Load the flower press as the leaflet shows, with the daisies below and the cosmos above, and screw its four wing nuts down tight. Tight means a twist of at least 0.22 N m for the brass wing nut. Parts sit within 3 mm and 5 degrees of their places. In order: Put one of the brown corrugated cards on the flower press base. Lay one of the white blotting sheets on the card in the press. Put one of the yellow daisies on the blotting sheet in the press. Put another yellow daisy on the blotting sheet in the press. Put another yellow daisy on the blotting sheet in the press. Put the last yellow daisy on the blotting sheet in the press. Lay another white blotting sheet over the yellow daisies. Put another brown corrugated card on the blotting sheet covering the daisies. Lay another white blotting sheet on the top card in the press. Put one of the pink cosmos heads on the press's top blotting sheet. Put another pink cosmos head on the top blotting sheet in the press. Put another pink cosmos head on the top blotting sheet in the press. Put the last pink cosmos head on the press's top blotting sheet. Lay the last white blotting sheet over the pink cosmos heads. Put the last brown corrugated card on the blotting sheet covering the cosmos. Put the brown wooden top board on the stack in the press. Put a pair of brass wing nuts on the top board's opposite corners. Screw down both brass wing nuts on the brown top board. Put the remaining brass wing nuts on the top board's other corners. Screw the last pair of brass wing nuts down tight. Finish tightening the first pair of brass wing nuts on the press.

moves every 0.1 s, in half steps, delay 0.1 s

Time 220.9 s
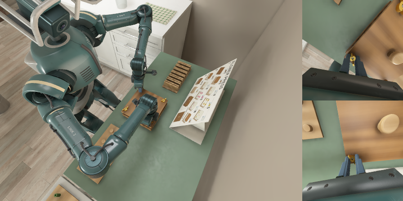C558 R493700334501600500543500590016e451634273 L479699391500600501492501400016e487623461

R500500500500558500500
R500500500500522500500
hold
hold
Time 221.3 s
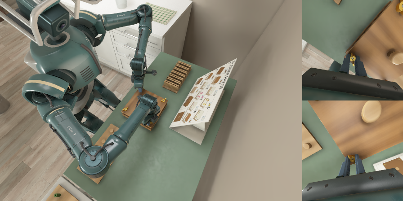C558 R493700334500600500571500570016e451633273 L479699391500600501492501400016e487622461

R500498500500542500500
R500498500500578500500
R500498500500560500500
hold
